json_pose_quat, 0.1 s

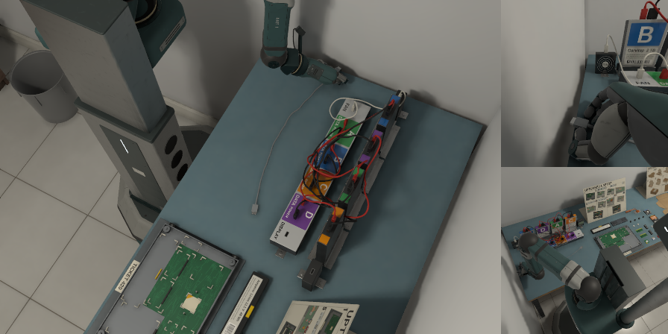R 341 -446 -2, 65 -15 -75, -23 -97 0, 13, tips 17 27 106, 17 66 107, 7 43 74. Base. Camera -625 -818 1431, 35 28 -89, 49 -87 -7
{"arm": {"position": [0.341, -0.446, -0.002], "rotation": [0.041, 0.929, -0.106, 0.352], "gripper": 0.013, "thumb": [0.017, 0.027, 0.106], "index": [0.017, 0.066, 0.107], "middle": [0.007, 0.043, 0.074]}, "base": [0.000, 0.000, 0.000]}

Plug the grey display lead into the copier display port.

{"arm": {"position": [0.342, -0.446, -0.004], "rotation": [0.041, 0.930, -0.107, 0.350], "gripper": 0.012, "thumb": [0.017, 0.030, 0.106], "index": [0.017, 0.064, 0.108], "middle": [0.006, 0.043, 0.074]}}
